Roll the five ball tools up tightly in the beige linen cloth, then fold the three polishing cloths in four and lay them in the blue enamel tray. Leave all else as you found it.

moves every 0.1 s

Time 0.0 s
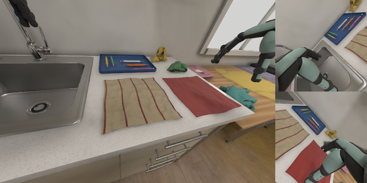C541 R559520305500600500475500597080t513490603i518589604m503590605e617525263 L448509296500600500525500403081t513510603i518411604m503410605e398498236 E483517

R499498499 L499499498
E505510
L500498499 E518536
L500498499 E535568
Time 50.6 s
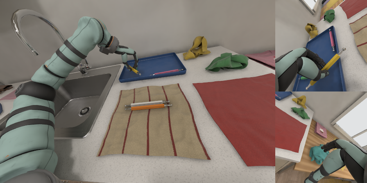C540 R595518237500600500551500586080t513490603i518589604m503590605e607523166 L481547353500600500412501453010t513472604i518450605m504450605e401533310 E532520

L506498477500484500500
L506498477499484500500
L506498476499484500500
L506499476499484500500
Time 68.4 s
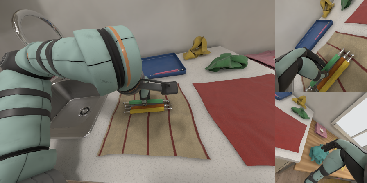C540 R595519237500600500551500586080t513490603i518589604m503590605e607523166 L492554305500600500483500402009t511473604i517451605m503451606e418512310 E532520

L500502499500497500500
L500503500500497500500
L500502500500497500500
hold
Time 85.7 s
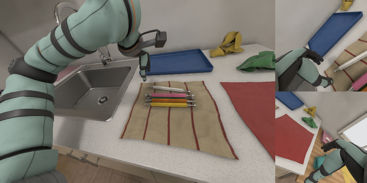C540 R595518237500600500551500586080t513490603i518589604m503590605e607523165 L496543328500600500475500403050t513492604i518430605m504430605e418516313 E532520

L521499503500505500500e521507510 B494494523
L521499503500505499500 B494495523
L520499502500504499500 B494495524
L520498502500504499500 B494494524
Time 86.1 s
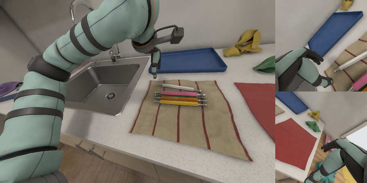C540 R595519237500600500551500586080t513490603i518589604m503590605e607523166 L505543329500600500469500405050t513492604i518430605m504430605e425518315 E532520

L520498501501505500500 B494494523
L520499500501505500500 B495495522
L519499500500504499500 B495495521
L518499501500504499500 B495495521
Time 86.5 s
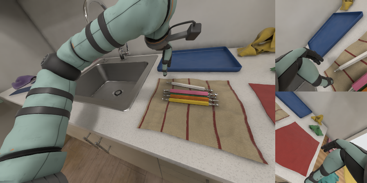C540 R595519237500600500551500586080t513490603i518589604m503590605e607523165 L515543330500600500462500408050t513492604i518430605m504430605e434519317 E532520

L517498500500504500500 B495495520
L516498499500504500500 B495495519
L516498499501504499500 B495496518
L514499499501503499500 B496496517
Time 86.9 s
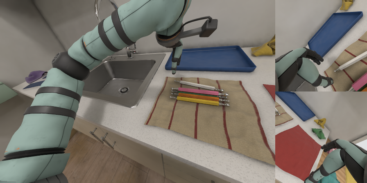C540 R595519237500600500551500586080t513490603i518589604m503590605e607523166 L523543330500600500456500410050t513492604i518430605m504430605e441520318 E532520

L512499499500503500500 B496496515
L511499499500503500500 B496497513
L510498498 B497497511
L507498499500502499500 B498498510
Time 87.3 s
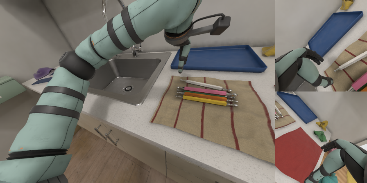C540 R595519237500600500551500586080t513490603i518589604m503590605e607523166 L528543329500600500454500411050t513492604i518430605m504430605e445520317 E532520

L506499499 B498498509
L504499500 B498498506
L502498499500501500500 B499499504
L501498498
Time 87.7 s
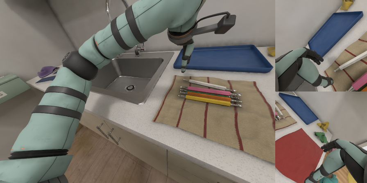C540 R595519237500600500551500586080t513490603i518589604m503590605e607523166 L531543329500600500451500413050t513492604i518430605m504430605e448521317 E532520

hold
hold
hold
hold
R498497499 L499499499
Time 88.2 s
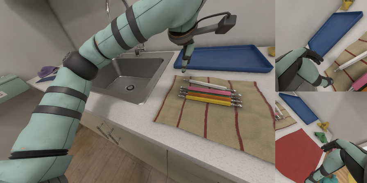C540 R595519237500600500551500586080t513490603i518589604m503590605e607523166 L531543329500600500451500413050t513492604i518430605m504430605e448521317 E532520

R498494499e500496500 L499500500
R498491498e498491497 Le500499499
R497487498e497487496 L498499499e500497498
R497485498e498484496 L498500499e499496498
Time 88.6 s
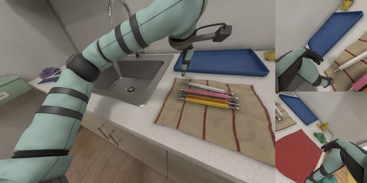C539 R596519238500600500551500586080t513490603i518589604m503590605e606522165 L532546330500600500451500413050t513492604i518430605m504430605e448522318 E532520

R498483499501500499500e498481496 Le499494497
R498481499e497478495 Le499492496
R498480499e497477496 Le499493496
R499479500e497476497 Le499492495
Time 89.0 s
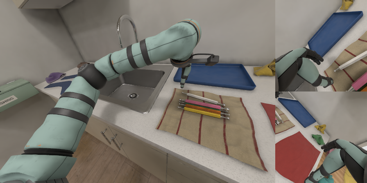C537 R599523242501600501552499586080t513490603i518589604m503590605e608524167 L536557336500600500450500413050t513492604i518430605m504430605e451529322 E532520

R499479501e497476497 Le499491494
R499480501e497476497 Le499490494
R499480500e497477498 Le499491494
R499481500500500500500e498479499 L499499499e500492494
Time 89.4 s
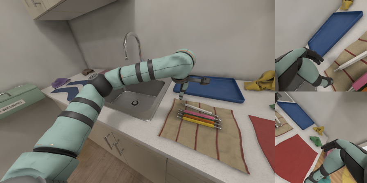C534 R603527248500600501552499585080t513490603i518589604m503590605e609526171 L541571342500600500450500414050t513492604i518430605m504430605e454537327 E532520

R499483501e498481499 Le500492494
R499485501e498483500 L499498500e500493495
R499487500e499487501 L498498500e500495496
R499490500500500500500e500490501 Le500496497
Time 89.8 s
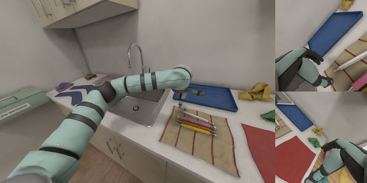C532 R607531254500600501553499585080t513490603i518589604m503590605e611529175 L545581348500600500449500414050t513492604i518430605m504430605e458545330 E532520

R499493501e500493501
Re500496502 L499497499
R499498500500500500500
hold
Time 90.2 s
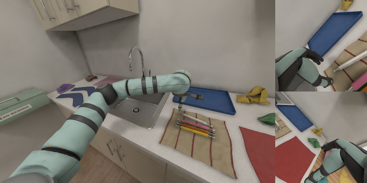C531 R608532255500600500553500585080t513490603i518589604m503590605e612529176 L546584349500600500449500414050t513492604i518430605m504430605e459546331 E532520

hold
L498497500
hold
E488506
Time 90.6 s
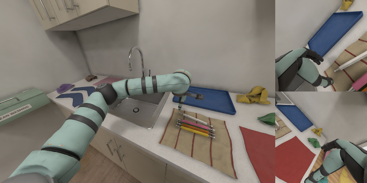C531 R608532255500600500553500585080t513490603i518589604m503590605e612529175 L546584349500600500449500414050t513492604i518430605m504430605e458546331 E532520

E461518
E429533
E405544
E399547
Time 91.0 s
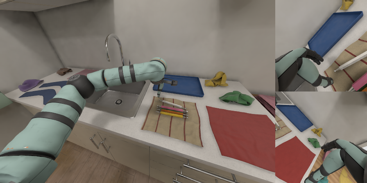C539 R598529282500600500531500595080t513490603i518589604m503590605e621527206 L515581358500600500472500404050t513492604i518430605m504430605e435543320 E518527

E414540
E445526
hold
hold
